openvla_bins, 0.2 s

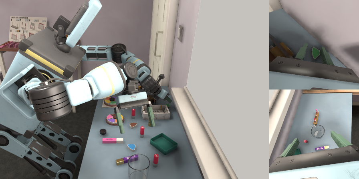R 11 136 785, 22 96 -19, -92 14 -37, 110. L 193 57 1303, 56 44 70, 58 39 -71, 46. Base. Camera 1450, 4 -90 -44

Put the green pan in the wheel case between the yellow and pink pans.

128 128 128 128 128 128 254 131 140 131 125 120 128 107 128 128 128
